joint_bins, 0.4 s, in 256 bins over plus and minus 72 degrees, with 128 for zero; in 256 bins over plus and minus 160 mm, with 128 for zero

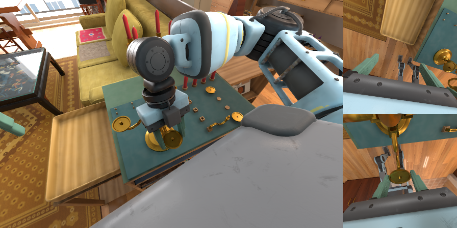R joints 125 36 -88 125 116 -93 89, 322 -120 216, -36 -1 -93, 2 -100 0, 55. L joints 130 47 -76 109 -78 107 -116, 473 225 306, 0 0 -100, 0 -100 0, 110. Torso joints 344. Base. Head -32 54. Camera 197 -39 534, 50 -31 -81, -53 -85 0

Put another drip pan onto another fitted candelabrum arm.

127 128 127 128 127 129 128 105 128 128 128 128 128 128 128 255 128 128 128 128 128 128
